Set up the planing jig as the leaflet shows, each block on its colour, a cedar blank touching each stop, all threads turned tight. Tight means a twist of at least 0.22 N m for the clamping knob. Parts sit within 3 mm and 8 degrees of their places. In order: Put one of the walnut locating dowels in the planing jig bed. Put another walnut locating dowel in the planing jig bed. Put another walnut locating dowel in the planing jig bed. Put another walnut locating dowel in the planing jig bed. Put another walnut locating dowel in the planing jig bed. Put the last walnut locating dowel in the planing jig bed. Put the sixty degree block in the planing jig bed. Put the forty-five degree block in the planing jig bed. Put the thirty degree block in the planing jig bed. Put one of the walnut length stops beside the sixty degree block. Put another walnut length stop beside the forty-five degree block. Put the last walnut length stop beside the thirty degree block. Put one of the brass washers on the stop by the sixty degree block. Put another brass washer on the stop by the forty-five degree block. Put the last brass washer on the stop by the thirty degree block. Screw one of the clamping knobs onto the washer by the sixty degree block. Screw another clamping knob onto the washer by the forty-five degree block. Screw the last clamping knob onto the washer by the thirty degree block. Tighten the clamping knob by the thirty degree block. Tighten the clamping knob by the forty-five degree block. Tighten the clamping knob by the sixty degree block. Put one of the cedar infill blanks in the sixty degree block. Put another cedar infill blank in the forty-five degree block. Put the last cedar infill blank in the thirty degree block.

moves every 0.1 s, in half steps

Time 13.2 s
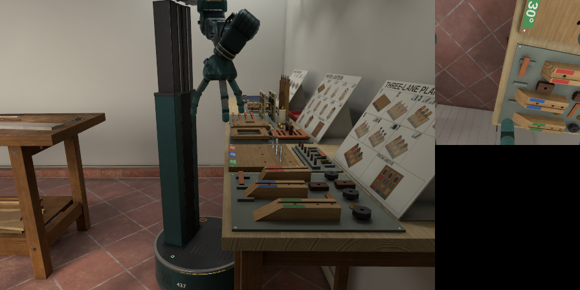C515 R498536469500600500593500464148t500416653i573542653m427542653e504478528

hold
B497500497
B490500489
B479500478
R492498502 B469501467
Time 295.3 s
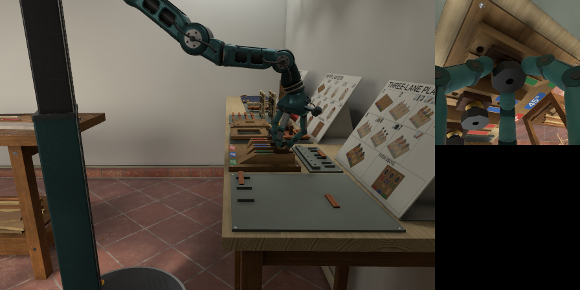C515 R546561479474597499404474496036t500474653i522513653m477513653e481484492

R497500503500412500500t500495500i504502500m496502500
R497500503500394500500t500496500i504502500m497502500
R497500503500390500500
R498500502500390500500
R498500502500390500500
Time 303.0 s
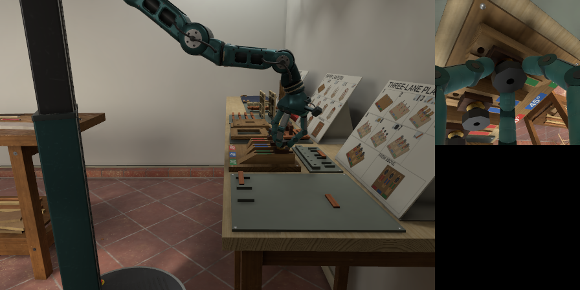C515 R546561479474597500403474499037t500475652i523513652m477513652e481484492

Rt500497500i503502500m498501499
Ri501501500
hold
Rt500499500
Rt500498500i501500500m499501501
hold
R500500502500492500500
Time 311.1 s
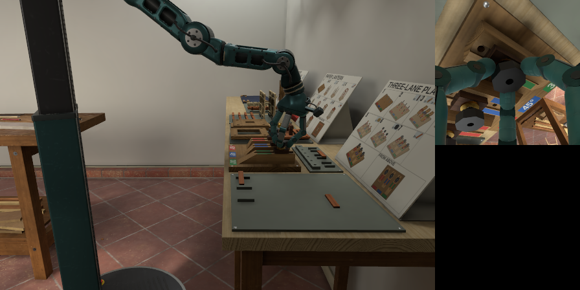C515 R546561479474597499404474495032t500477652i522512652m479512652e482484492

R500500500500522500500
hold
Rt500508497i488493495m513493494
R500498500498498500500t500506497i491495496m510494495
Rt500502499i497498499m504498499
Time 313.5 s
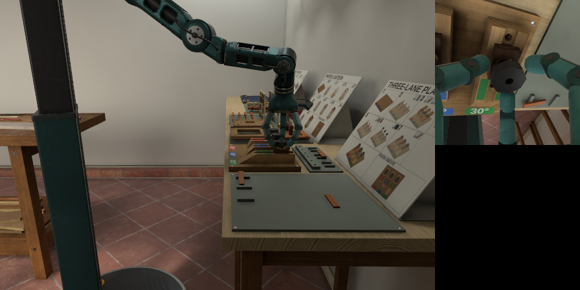C515 R545562480496596474484474405043t500470652i526515652m474515653e483482491

R496498499500392500500
R496500499500390502500
R496500499500390502500
R498498500500390500500
R497500497500392500500
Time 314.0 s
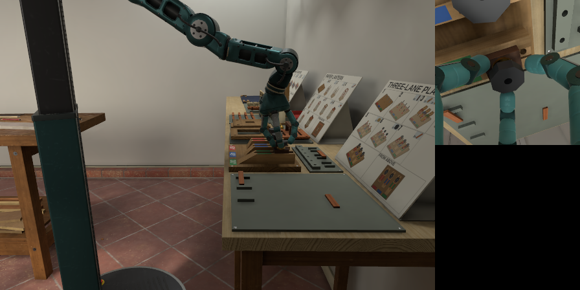C515 R545561480521596483575473439043t500470652i526515652m474515653e486478491

R498500498500392502500
R498498498500390502500
R500498498500390500500
R500500498500392500500
R502500498498392500500
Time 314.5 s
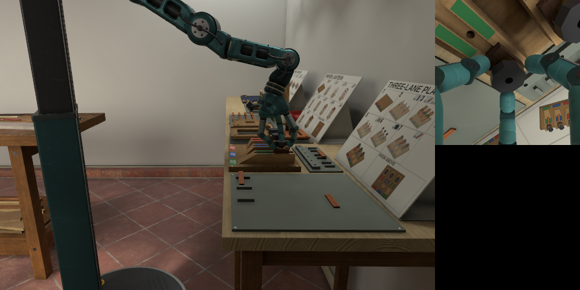C515 R545561479525596510590473534043t500470652i526515652m474515653e487477491

R502500498498390500500
R502500498500390500500
R502500498500392500500
R502500498498392500500
R504500501498390500500
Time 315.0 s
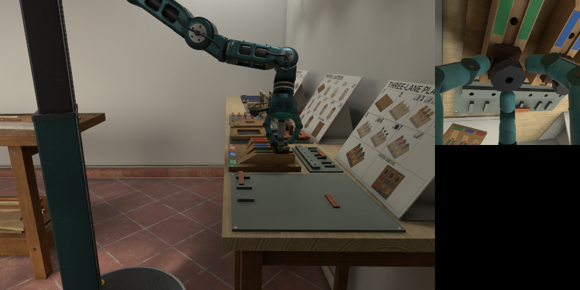C515 R546561479504596526516474595043t500470652i526515652m474515653e484481493

R503502503500390500500
R503500503500392500500
R504500501500392498500
R502500502500390498500
R500500502500398500500
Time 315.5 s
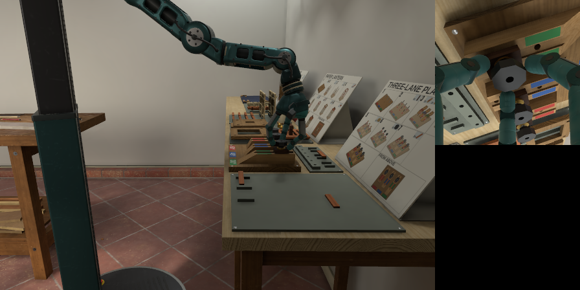C515 R546561480479596517425473561043t500470652i526515652m474515653e482484493

R502500500498438498500
R502500498500478498500
hold
hold
R498500500500502500500t500502500i498499500m503498500
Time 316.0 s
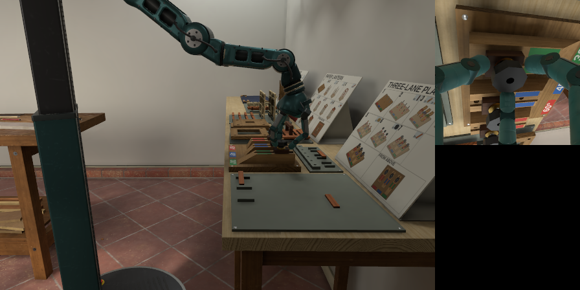C515 R546561479476597510411474538043t500470652i526515652m474515653e482484492

Rt500504500i496497500m505497500
Rt500504500
Rt500504500i496497500m505497499
Rt500504500i495497500m501499499
Rt500501500i497498499m504498499
Rt500505498i493496497m509495497
Rt500508496i489494494m513493494
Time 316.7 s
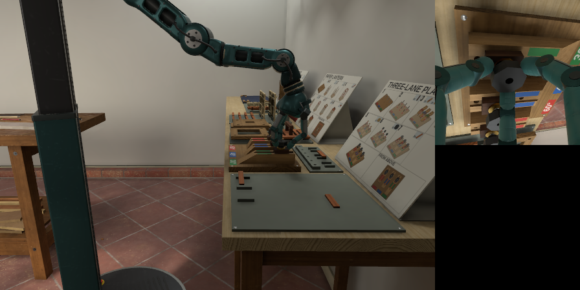C515 R546561479476597510411474538033t500475652i521512653m479512653e481484493

hold
Rt500507497m511493495
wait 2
R500498500500508500500
R498498498500546500500
R498500498500588500500
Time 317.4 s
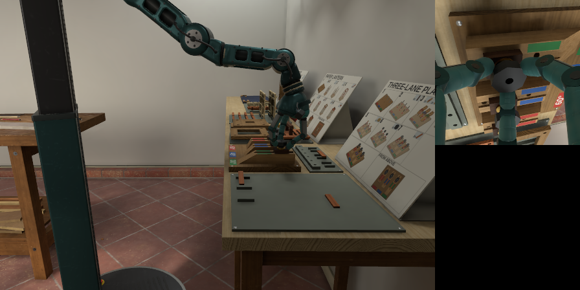C515 R546561479479596516423474558032t500475652i521512652m479512652e481484493

R497500497500606500500
R496498499500608500500t500508497i488493495m512493495
R496498499500610502500t500510497i487492494m514492494
R496500501500610502500t500511496i485492493m515491493
R496500501500610502500
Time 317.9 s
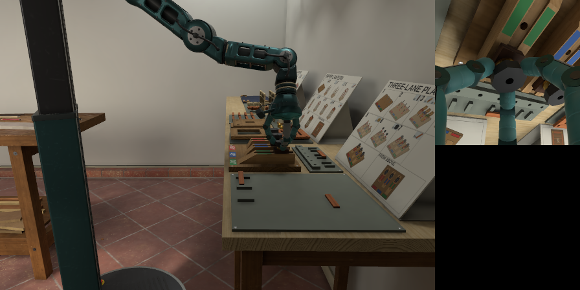C515 R545562479504596526512474596031t500476652i521512652m480512652e483482493

R495498503500610500500
R497498503500610500500
R497498503500608502500
R499498506500608502500
R499498506502610500500
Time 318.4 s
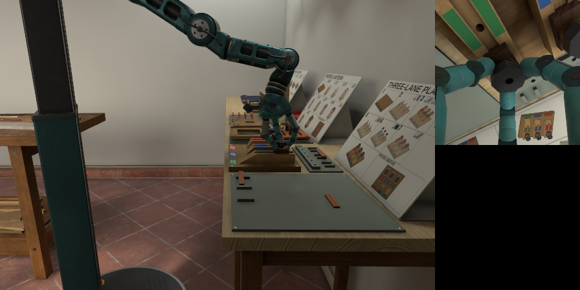C515 R545562479524597509589474538031t500476652i521512652m480512652e486478492

R501498506502610498500
R501498506502608500500
R503498505502608500500
R503500505500610500500
R505498505500610498500
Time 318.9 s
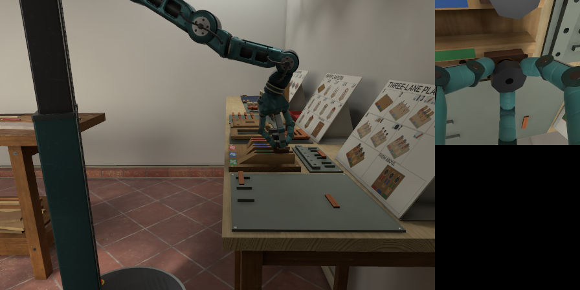C515 R545562480520597483577474442032t500476652i521512652m480512652e487476491

R505498503500610498500
R505498503500610498500
R506500501500608498500
R506500499500608498500
R506498499500610498500
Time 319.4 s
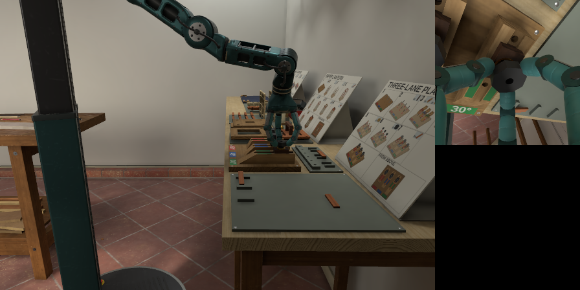C515 R545562480496596474488473404032t500476652i521512652m480512652e485480491

R506498499500610498500
R505500497500608498500
R505500497500608498500
R503498497498610500500
R503500497498610500500
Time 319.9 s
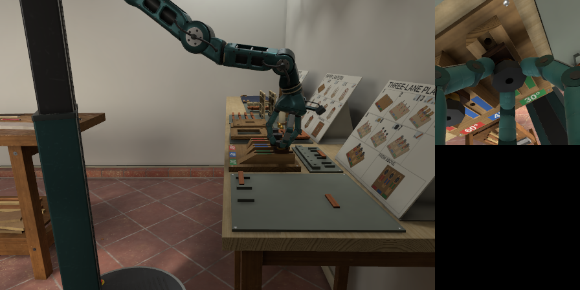C515 R546562480475596490411473463032t500476652i521512652m480512652e482483492

R503500497500602500500
R500498498500562498500
R500498498498520498500
hold
hold
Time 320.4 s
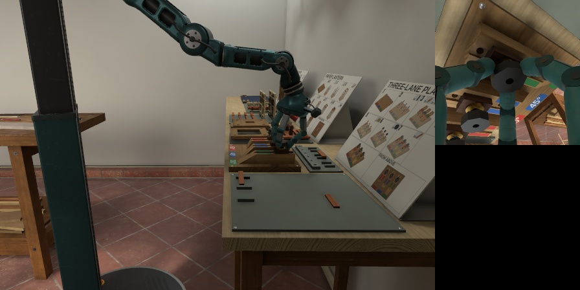C515 R546562480475597500403475499031t500476652i521512652m480512652e481485492

Rt500505498i493495497m508495497
R500498500500500502500t500499500i499500500m500500501
Ri501500500m499500500
R500500500t500499500i501501500m499501500
Rt500498500i501501499m499501499
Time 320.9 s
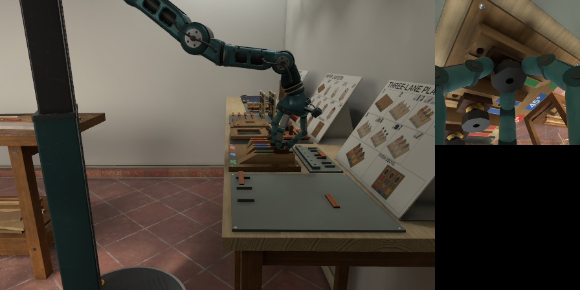C515 R546562479474597500403474499037t500473652i523513652m477513653e481484492

Rt500497500i502501499m498501499
Rt500497500i503502500m497502499
Rt500499500i502501500m498501500
Rt500499500i502501500m498501500
Rt500499500
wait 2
R500500502500474500500
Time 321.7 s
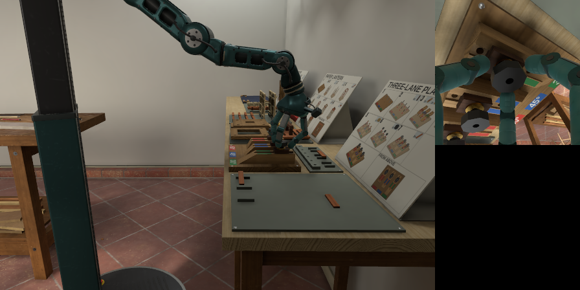C515 R546562480474596499404474496043t500470652i526515652m474515652e482484492

R500500502500430500500
R499500504500402500500
R499500504500392500500
R497500503500390500500
R496500501502390500500
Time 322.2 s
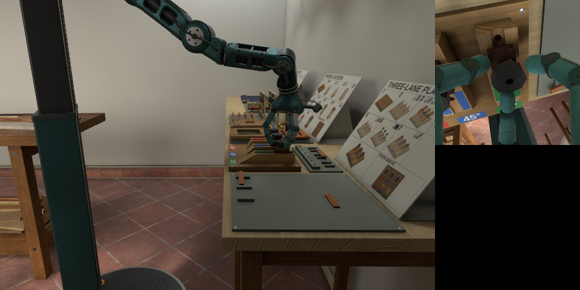C515 R546562480485596477447473420043t500470652i526515652m474515652e482483492

R496500499502390500500
R498498500500390500500
R496498499500392500500
R496500499500392500500
R496500499500390502500
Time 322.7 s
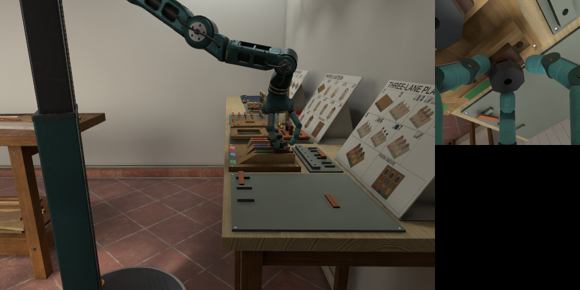C515 R545562480512596476543473414043t500470652i526515652m474515652e485480491

R496498499500390502500
R498498500500392500500
R498500498500392500500
R498500498500390502500
R498498498500390502500
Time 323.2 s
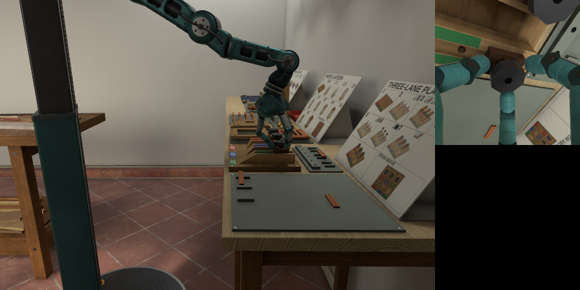C515 R545562479526596499596474494043t500470652i526515652m474515652e487476491

R500498498500390500500
R500500498500392500500
R502500498498392500500
R502500498498390500500
R502500498500390500500
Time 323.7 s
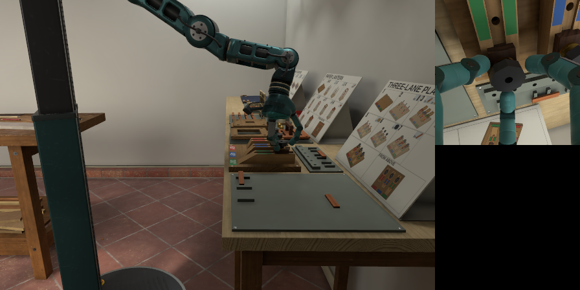C515 R545562479514596522553473581043t500470652i526515652m474515652e485479492

R502500498500392500500
R504500499498392500500
R504502501498390500500
R503502503500390500500
R503500503500392500500
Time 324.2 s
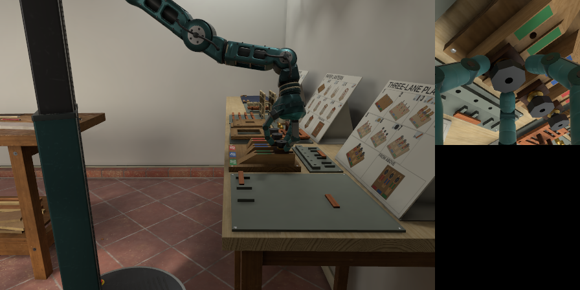C515 R546562479487596524457473586043t500470652i526515652m474515652e483482493

R504498501500392498500
R502500502500392498500
R500502500500416498500
R500500500500460498500
R500500498500490500500
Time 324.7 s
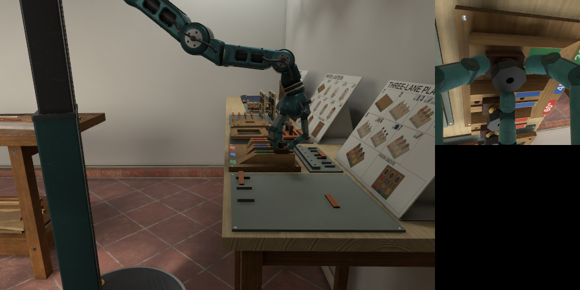C515 R546562479476597510411474538043t500470652i526515652m474515652e481484492

hold
R500500500
Rt500504500i497498500m504498500
hold
Rt500504500m504498500
Rt500504500i497498500m504497500
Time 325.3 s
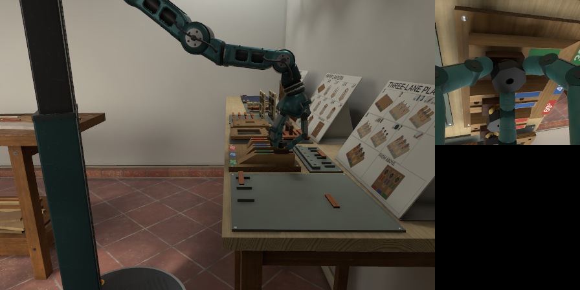C515 R546562479476596510411474538037t500474652i524514652m477513653e482484492

Rt500504500i501500500m505497500
Rt500502500m500500499
Rt500505498i493496497m508495496
Rt500510496i486492495m514492493
Rt500506497i490494497m510494496
Rt500507497i490494496m512493495
Rt500509496i488493495m514492494
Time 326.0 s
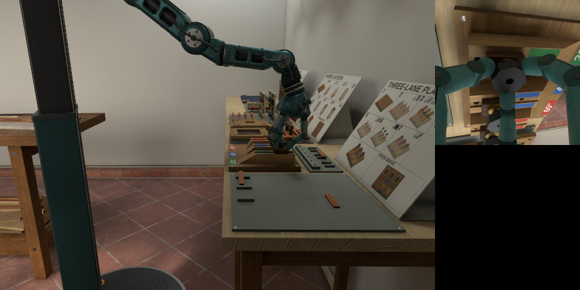C515 R546562479476596510411474538033t500476652i522513652m479512652e482484492

Rt500510496i487492494m515491493
R500498500500524500500t500511496
R498498498500570500500i486492494
R497498497500600500500t500511495
R496498499500608500500t500513494i484491492m517490491
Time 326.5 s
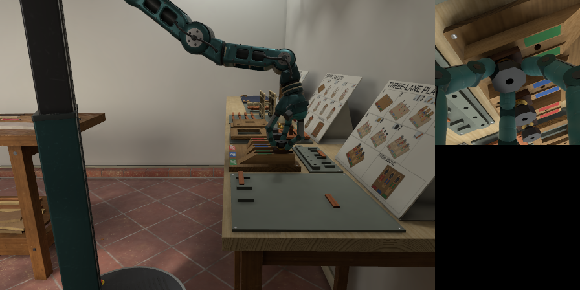C515 R546562479485596522444473579032t500476652i522513652m479512652e482484493

R496498499500610500500t500514494i482490491m519488490
R496498501500610500500t500515493m520488489
R496498501500610502500i482489491m519488489
R495498503500610502500m519488489
R497498503500610502500
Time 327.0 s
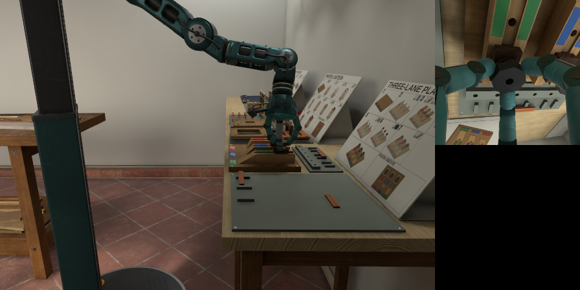C515 R545562479511596524541474587032t500477652i522513651m480512652e484481493

R497498503500610500500
R497498505500610500500
R499498506502610500500
R501498506502608500500m519488490
R501498506502608500500m519488490
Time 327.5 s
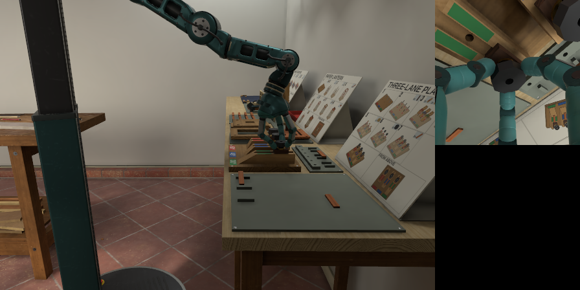C515 R545562479526597502596474509032t500477652i522513651m480512652e487477492

R503498505500610500500m519488490
R503498505500610498500m519487490
R503498505500610498500m519487490
R505498503502610498500m519487489
R505498503502600498500m519487489
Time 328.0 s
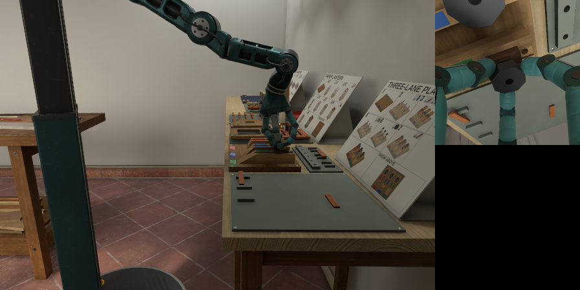C515 R545562480515597479556474421032t500477651i522512651m480512652e487477491

R504498501500580498500m519487489
R504498501500568498500m519487489
R504498501500564498500m519487489
R504498501500564500500m519487489
R504498501500564500500m519487489
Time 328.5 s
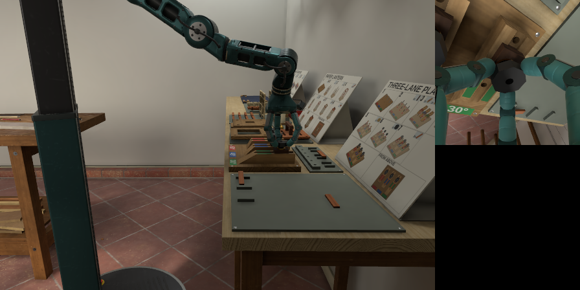C515 R545562480498597474497474404032t500477651i522512651m480512652e485480491

R504498501500562498500m519486489
R504498499500564498500m519486489
R504498501500558498500m518486489
R504498501498546500500m518486489
R504498501498530500500m518486489
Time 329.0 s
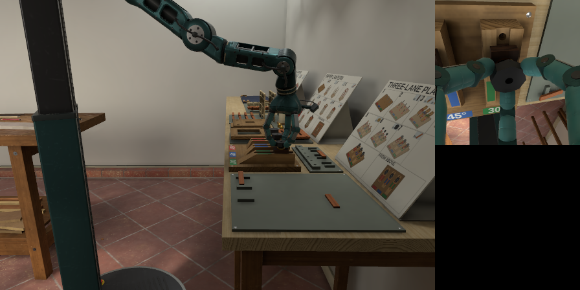C515 R545562480486597478451474417031t500476652i521512651m480511652e483482491

R504498501500514498500i483490492m517486490
Rm517486490
R504498501498502500500i484490492m517486490
Ri484490492m517486490
Ri484490492m517486490
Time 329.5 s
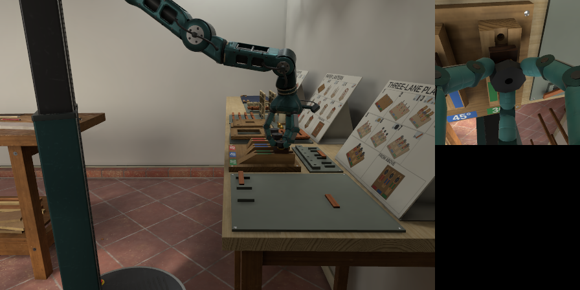C515 R545562480485597478448474419031t500476652i521512651m480512652e483482491

R504498501498516500500i484490492m517485490
R504498501498540500500i484490492m517485490
R504498499500558500500i484489492m517485490
R505498497500566498500i484489492m517485490
R503498497498552500500i482488491m517485489
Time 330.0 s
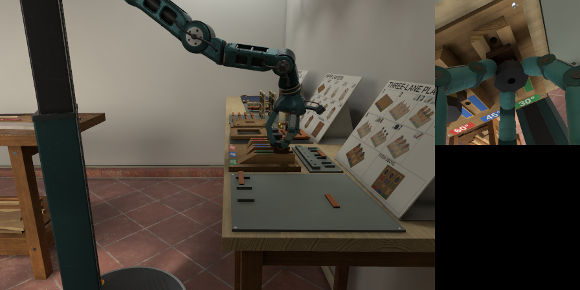C515 R546562480478597487419475447031t500478651i522513652m480512652e482483491

R501500496498524500500i482488490m517485489
Rt500512495i481488490m518485489
Ri481488490m518484489
Ri481488490m518484489
R497500495498518502500i481488490m518484489
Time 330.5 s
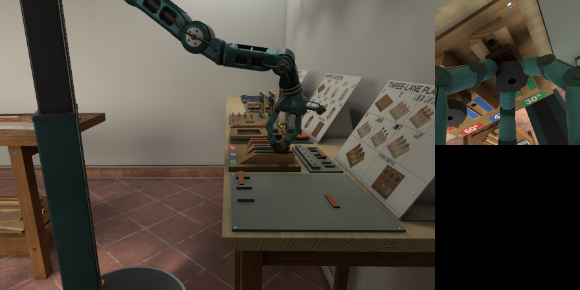C515 R546562480478597488415475453031t500478651i522513652m479512652e482483492

R497500495498544502500i481488490m519484488
R497500495500560502500i482489491m518484489
R496500499500566500500i484490491m519484488
R498500502500552500500t499512495i485491492m520483488
R499500504500526502500t499512495m520483488
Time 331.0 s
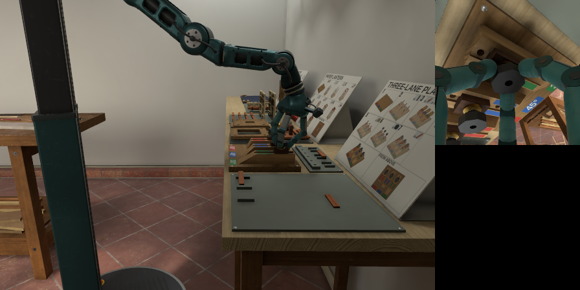C515 R546562479475597500403475496031t500478651i519511651m477513653e481484492

Rt499512495i486492493m521482488
Rt499512495m521482487
Rt499512495i486493493m521482487
Rt500506498i493496497m511490495
Rt500499500i499500500m501500500
Ri501500500m499500500
Rt500498500i501500500m499501500
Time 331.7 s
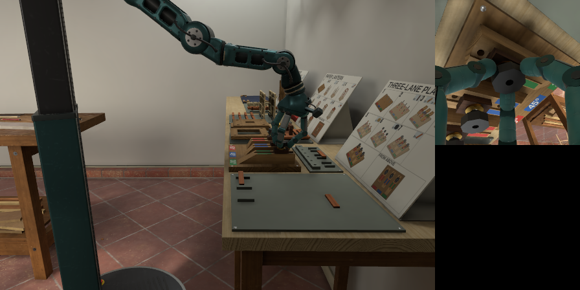C515 R546562479474597500403474498034t500477651i522512652m476514654e482483492

Rt500498500i501500500m499501500
Rt500497500i501500499m498501499
Rt500493500i504503499m495503499
Rt500493501i506503500m496502499
Ri506504501
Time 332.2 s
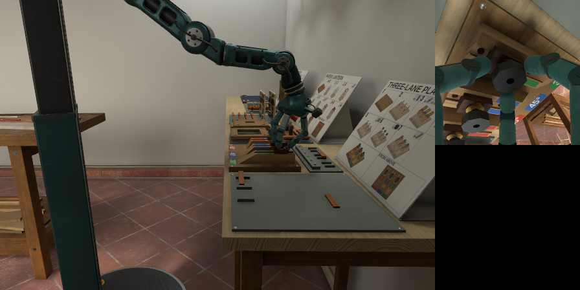C515 R546562480474596500404474498045t500470651i526515651m472516653e482483492

Rt500497501i503502501
Ri500500501
Rm501500500
R498490500
R498470500
R500466502500490500500
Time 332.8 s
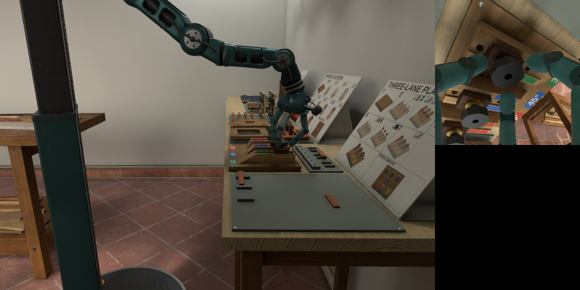C515 R546559480474597500403474498049t500468652i528516653m472516653e481485492

R499478504500476500500
R499488506500468500500
R501490506500464500500
R500490508500464500500
R500492510500464500500
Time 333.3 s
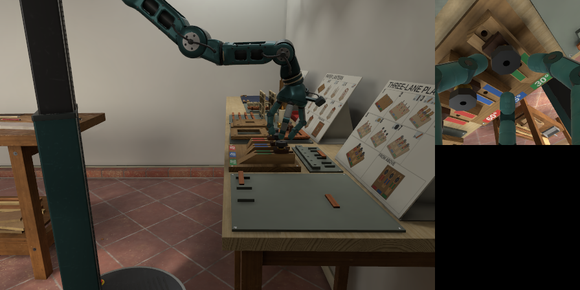C515 R546554481475597492408474470049t500468652i528516653m472516653e479486493

R500494510502464500500
R500494510502464500500
R500494510500464500500
R500496510500466500500
R500496510502466500500
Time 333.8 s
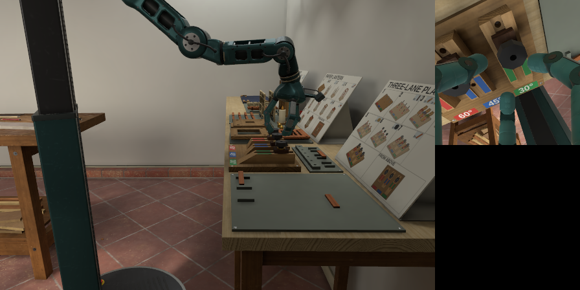C515 R546553483480597484424474441049t500468652i528516653m472516653e480487494

R499494512502464500500
R497494512500464500500
R497496512500464500500
R499498512500466502500
R500496510500466502500
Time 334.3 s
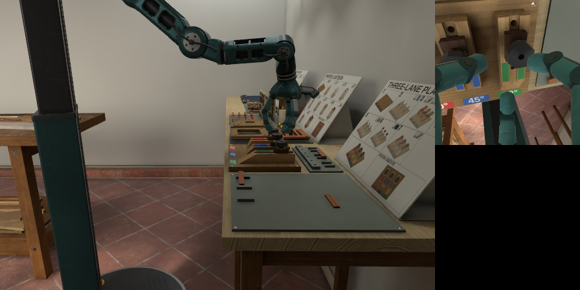C515 R546552486486597478448474418049t500468652i528516653m472516653e480486495

R500496510502464500500
R500496510502464500500
R499496512500464500500
R499496512500466500500
R497498512500466500500
